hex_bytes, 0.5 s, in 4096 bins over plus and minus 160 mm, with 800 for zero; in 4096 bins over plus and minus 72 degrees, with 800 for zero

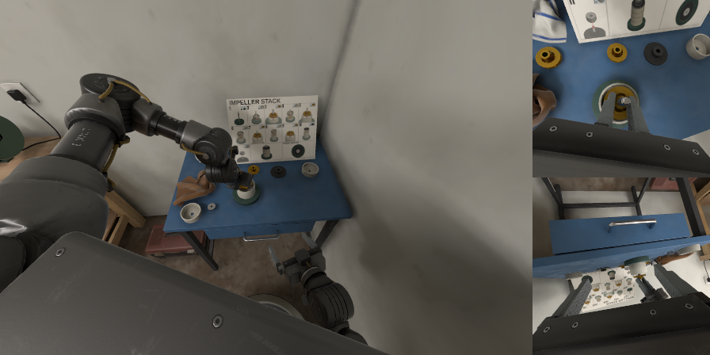R 73 587 210, -34 47 82, -92 0 -38, 110. L -86 556 451, 19 84 51, 94 0 -35, 21. Base. Head 18 50. Camera 1456, 0 77 64, 100 0 0

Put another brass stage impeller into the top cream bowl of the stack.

8008008008008008000007AA80088C800800800DCD800800800800800
